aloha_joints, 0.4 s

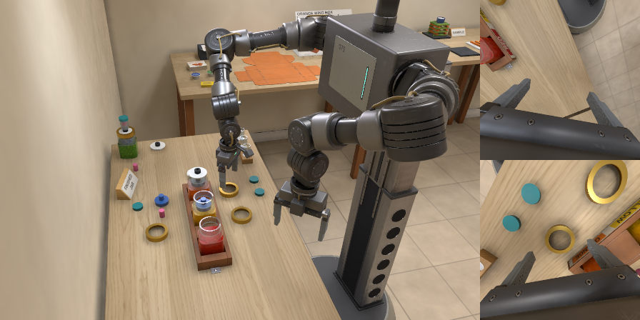R joints 86 18 -123 100 -57 -10 -149, 467 -158 933, 0 0 -100, 65 76 0, 101. L joints 111 44 -126 125 -64 1 -151, 430 311 1093, 0 0 -100, -68 73 0, 110. Torso joints 906. Base. Camera 838 982 1832, -28 -77 -57, -94 33 1
[1.943, 0.768, -2.205, 2.179, -1.120, 0.015, -2.633, 1.00, 1.499, 0.311, -2.143, 1.744, -0.991, -0.169, -2.595, 0.92, 0.906, 0.000, 0.000, 0.000]

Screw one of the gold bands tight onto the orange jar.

[1.943, 0.768, -2.206, 2.179, -1.120, 0.015, -2.633, 1.00, 1.423, 0.285, -2.173, 1.644, -0.935, -0.189, -2.696, 0.92, 0.906, 0.000, 0.000, 0.000]
